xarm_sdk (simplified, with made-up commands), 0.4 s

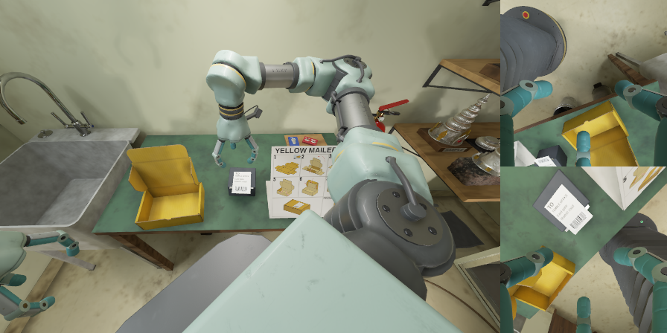R 399 -277 301, 0 0 -100, -87 50 0, 77, tips 0 -47 146, 40 24 147, -40 23 147. L 388 193 303, 0 0 -100, 57 82 0, 80, tips 0 48 147, 41 -24 146, -41 -24 147. Base. Head -42 49. Camera 82 -54 691, 49 -44 -75, -67 -75 0
right.set_servo_cartesian([399.2, -277.1, 300.9, -179.8, 0.1, -119.8])
right.set_gripper_position(462)
right.move_thumb(0.0, -46.9, 146.3)
right.move_index(40.1, 23.6, 146.8)
right.move_middle(-40.1, 23.4, 146.7)
left.set_servo_cartesian([387.8, 192.6, 302.8, -180.0, 0.2, 145.3])
left.set_gripper_position(477)
left.move_thumb(0.0, 48.1, 146.8)
left.move_index(41.2, -24.1, 146.5)
left.move_middle(-41.2, -24.1, 146.9)
base.move(0.0, 0.0, 0.0)
head.move(-41.8, 48.6)

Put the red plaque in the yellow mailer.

right.set_servo_cartesian([399.5, -276.6, 301.0, -179.7, 0.1, -119.8])
right.set_gripper_position(465)
right.move_thumb(0.0, -47.1, 146.3)
right.move_index(39.9, 22.9, 146.8)
right.move_middle(-40.4, 23.6, 146.7)
left.set_servo_cartesian([388.2, 193.0, 302.7, -179.9, 0.2, 145.3])
left.set_gripper_position(479)
left.move_thumb(0.0, 48.3, 146.8)
left.move_index(41.3, -24.2, 146.4)
left.move_middle(-41.4, -24.4, 146.9)
base.move(-5.6, -91.8, 9.7)
head.move(-41.7, 48.6)
